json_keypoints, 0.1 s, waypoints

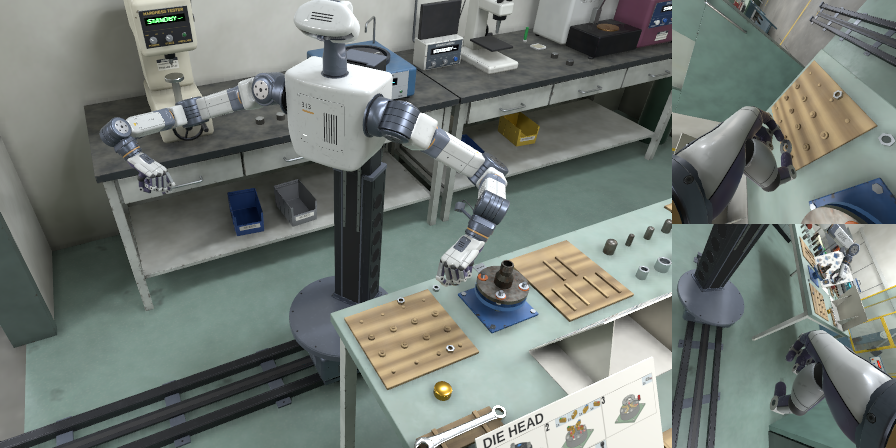R 440 -421 968, 24 9 -97, -36 93 0, 22, tips 16 21 107, 17 72 108, 7 44 74, -10 40 66, -22 39 60. L 300 520 933, 13 21 -97, -86 52 -1, 10, tips 17 -29 107, 18 -64 108, 7 -45 63, -10 -43 56, -22 -42 51. Base. Camera 1307 775 1906, -67 -41 -61, -52 85 -1
{"right": {"points": [411.0, -431.3, 1084.4, 447.1, -440.3, 968.4, 432.1, -401.2, 968.3], "thumb": [16.2, 21.1, 106.5], "index": [16.6, 72.3, 107.7], "middle": [6.5, 43.7, 74.1], "ring": [-9.9, 40.1, 66.1], "little": [-21.7, 38.6, 59.6]}, "left": {"points": [283.4, 494.5, 1049.5, 286.6, 527.4, 933.2, 312.6, 511.8, 933.4], "thumb": [17.3, -28.9, 106.7], "index": [17.9, -63.6, 107.6], "middle": [6.6, -44.8, 63.2], "ring": [-10.3, -43.3, 56.2], "little": [-22.1, -42.0, 50.8]}, "base": [0.0, 0.0, 0.000]}

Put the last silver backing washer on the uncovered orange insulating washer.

{"right": {"points": [411.7, -431.0, 1084.8, 447.2, -440.7, 968.6, 432.1, -400.7, 968.5], "thumb": [16.2, 21.5, 107.0], "index": [16.6, 72.9, 107.7], "middle": [6.6, 43.8, 74.2], "ring": [-10.0, 40.0, 66.0], "little": [-21.4, 38.6, 59.5]}, "left": {"points": [252.0, 507.0, 1040.7, 259.7, 536.7, 924.2, 276.3, 525.5, 924.2], "thumb": [17.2, -32.4, 104.5], "index": [18.7, -58.7, 105.6], "middle": [6.5, -44.8, 63.2], "ring": [-10.4, -43.5, 56.2], "little": [-21.8, -42.1, 50.7]}, "base": [0.0, 0.0, -0.001]}
